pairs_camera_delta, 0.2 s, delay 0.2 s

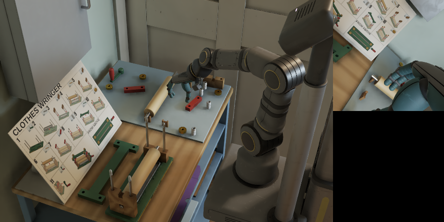R 45 -49 1690, 1 76 65, -86 -32 38, 46, tips 13 10 105, 18 68 105, 4 69 105. Base. Camera 1249, -1 -76 -65

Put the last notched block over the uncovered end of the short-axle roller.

position x=+58 y=-49 z=+115 rotation rx=+0.3 ry=+25.2 rz=+21.1 grip=+1 thumb thumb_x=+0 thumb_y=-1 thumb_z=+0 index index_x=+0 index_y=+0 index_z=+0 | base forward=+0 left=+0 turn_left=+0.0
